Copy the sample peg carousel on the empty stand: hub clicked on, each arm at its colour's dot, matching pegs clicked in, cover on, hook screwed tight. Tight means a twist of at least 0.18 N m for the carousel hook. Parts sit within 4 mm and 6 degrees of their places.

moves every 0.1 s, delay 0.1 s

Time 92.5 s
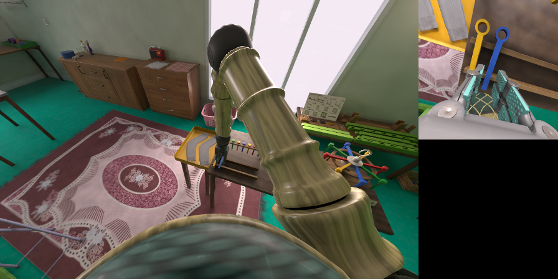C546 R520701391500600500594500466029e512529356 E492546

hold
hold
hold
R500507499
R500513498500501500500
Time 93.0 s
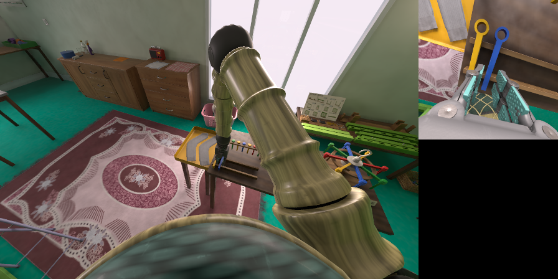C546 R520701391500600500594500466029e513529357 E492546

R500515498
R499513499500500500472
R499507499
hold
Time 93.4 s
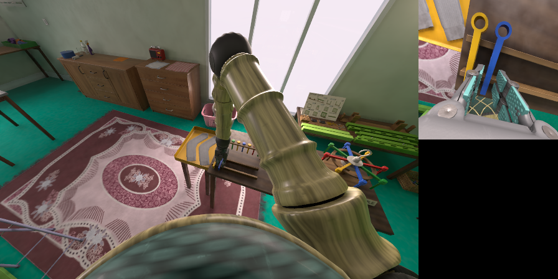C546 R520707390500600500594500465029e513534359 E492546

R500501500
R500500500
R500492500
R500481500
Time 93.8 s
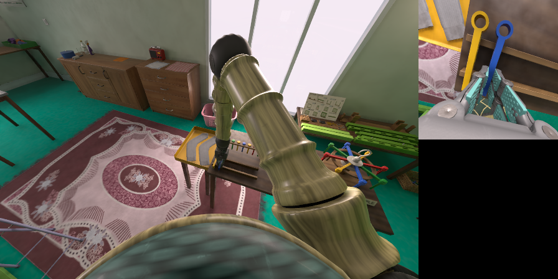C546 R520707390500600500594500465011e513534359 E492546

R500465500
R500451499
R501442499500502500500e486450468
R505441498500505500500e486451465
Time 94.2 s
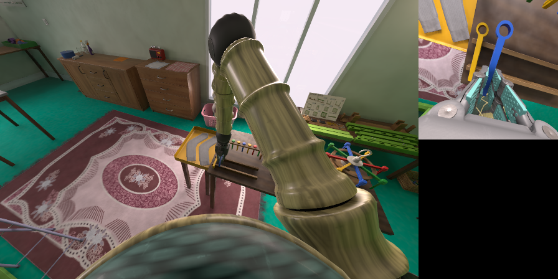C546 R520692390500600500594500466011e512521353 E492546

R517446495499514499500e494456468
R532456492499526500500e501463474
R547473489499538501500
R557488487500546500500
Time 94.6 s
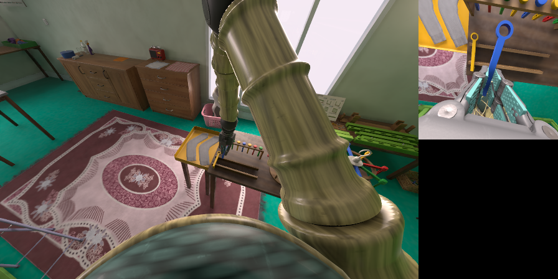C546 R527669389500600501584500446011e511503340 E492546

R560497485500549500500
R560500484500549500500
R560501484500549500500
R560501484500550500500e512506508
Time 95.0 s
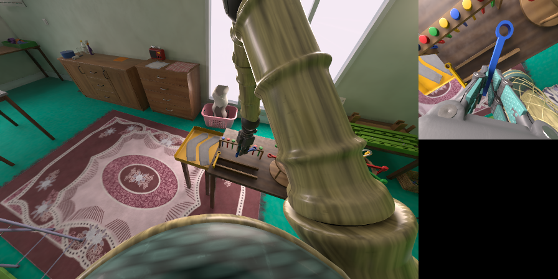C546 R552665382499600500528501404011e520500341 E492546

R561501484500550500500e510508509
R560501485500549499500e513509510
R560502484499549499500e515511511
R560501484500550500500e516513512
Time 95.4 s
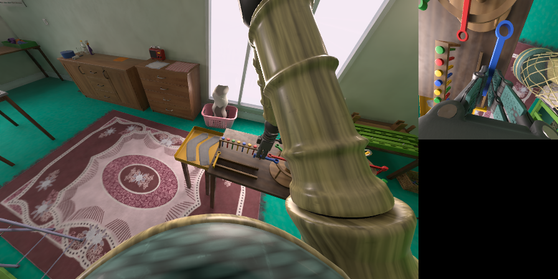C546 R578665375499600500455500411011e528503346 E492546

R559501484500549500500
R559501485500549499500
R559501485500549499500
R558503485500548500500e523519514
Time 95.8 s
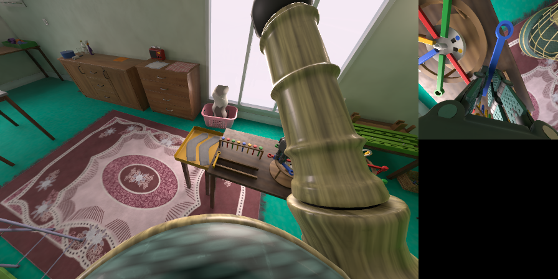C546 R604665369499600500406499466011e537509353 E492546

R550512487500542500500
R540522489500533499500
R523524493500519499500
R508521497500507499500
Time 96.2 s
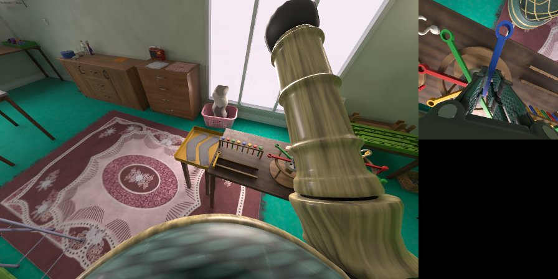C546 R626670363499600500404499529011e550520359 E492546

R499513500
R497506500
R499503500
R500503500
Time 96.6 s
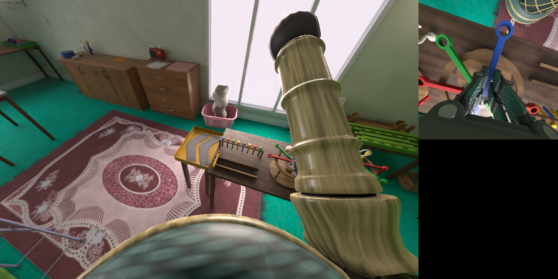C546 R628676362500600500406500535011e554524361 E492546

hold
R499501500
hold
hold
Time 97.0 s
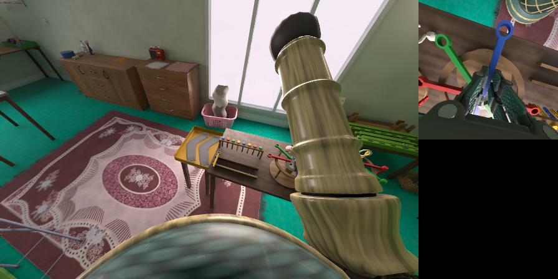C546 R628677362500600500406500534011e554524361 E492546

R500503501e498501500
R501506501e499503501
R501508501e501504502
R500511500e503504502
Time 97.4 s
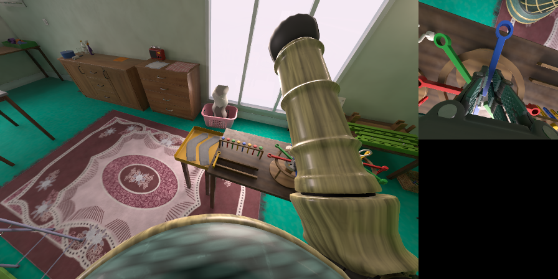C546 R629677363500600500406500534011e554525362 E492546

R500516500e502510504
R500521501
R499519500
R499509498
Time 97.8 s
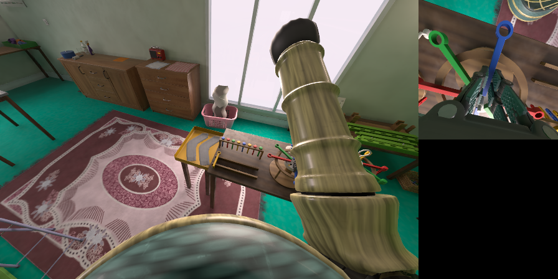C546 R629682363501600501406500535011e556528363 E492546

R498507498
hold
R499508498
hold
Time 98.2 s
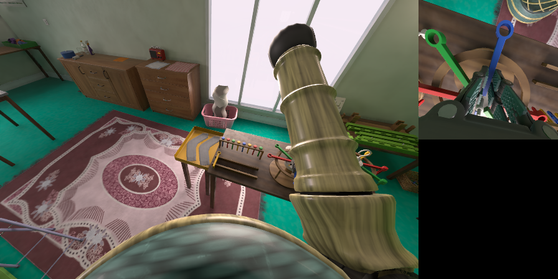C546 R629683364500600500406501534011e556530364 E492546

R499507498
R499505498
R499502498501500500513
hold
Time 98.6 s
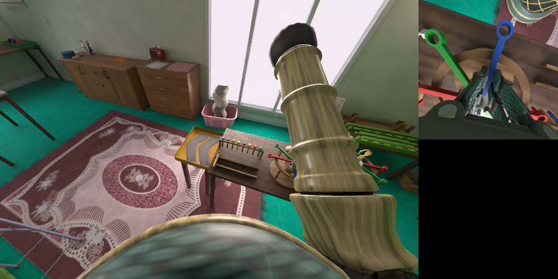C546 R629682363500600500406500534011e556529364 E492546

hold
R499500499500500500500
R499498500
R499493500
